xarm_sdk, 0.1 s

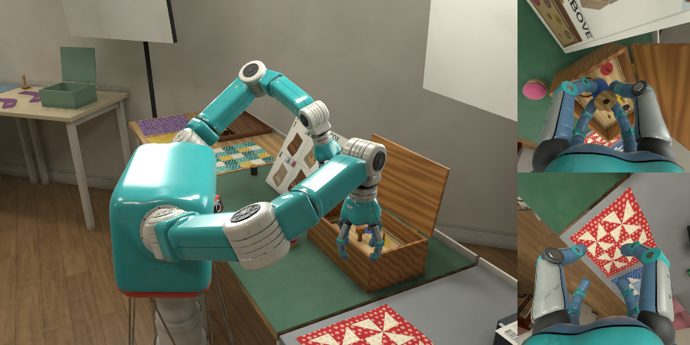R 471 -328 243, 0 0 -100, 53 -85 1, 65, tips 0 -40 123, 39 0 123, 0 39 123, -40 0 123. L 513 141 201, 33 -3 -94, 72 66 24, 27, tips 0 20 122, 21 0 122, 0 -20 123, -19 0 122. Base. Camera 230 -1219 825, 3 92 -40, 100 -5 -3
right.set_servo_cartesian([470.9, -328.2, 243.1, 179.7, 0.0, 31.7])
right.set_gripper_position(441)
right.move_thumb(0.0, -39.6, 123.0)
right.move_index(39.2, 0.0, 122.9)
right.move_middle(0.0, 39.2, 123.2)
right.move_ring(-39.9, 0.0, 123.2)
left.set_servo_cartesian([513.3, 141.1, 200.6, 165.9, 13.8, 129.0])
left.set_gripper_position(183)
left.move_thumb(0.0, 20.1, 122.3)
left.move_index(20.8, 0.0, 122.3)
left.move_middle(0.0, -20.4, 122.6)
left.move_ring(-19.4, 0.0, 122.4)
base.move(0.0, 0.0, 0.0)

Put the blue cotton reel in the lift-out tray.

right.set_servo_cartesian([468.7, -330.1, 244.0, 179.7, -0.1, 31.5])
right.set_gripper_position(440)
right.move_index(39.5, 0.0, 122.9)
right.move_middle(0.0, 39.5, 123.2)
right.move_ring(-38.9, 0.0, 123.1)
left.set_servo_cartesian([536.7, 114.2, 190.2, 166.4, 13.2, 132.6])
left.set_gripper_position(82)
left.move_thumb(0.0, 8.6, 117.1)
left.move_index(2.5, 0.0, 113.8)
left.move_middle(1.0, -1.4, 112.6)
left.move_ring(-2.4, 0.0, 114.4)
base.move(-0.1, 0.2, -0.2)
